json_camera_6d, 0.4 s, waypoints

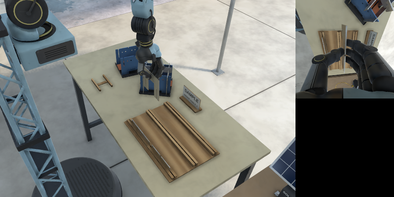R 17 -118 1344, 12 71 69, 86 -42 28, 0, tips 0 -12 174, 30 8 178, 0 8 177, -30 9 177. Camera 1940, 0 -74 -67
{"arm": {"position": [0.017, -0.118, 1.344], "rotation": [-0.486, -0.563, 0.669, 0.865, -0.419, 0.276], "gripper": 0.000, "thumb": [0.000, -0.012, 0.174], "index": [0.030, 0.008, 0.178], "middle": [0.000, 0.008, 0.177], "ring": [-0.030, 0.009, 0.177]}}

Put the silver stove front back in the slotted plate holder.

{"arm": {"position": [0.053, 0.001, 1.347], "rotation": [-0.508, -0.544, 0.668, 0.850, -0.441, 0.288], "gripper": 0.000, "thumb": [0.000, 0.010, 0.163], "index": [0.030, -0.006, 0.172], "middle": [0.000, -0.005, 0.171], "ring": [-0.030, -0.003, 0.171]}}
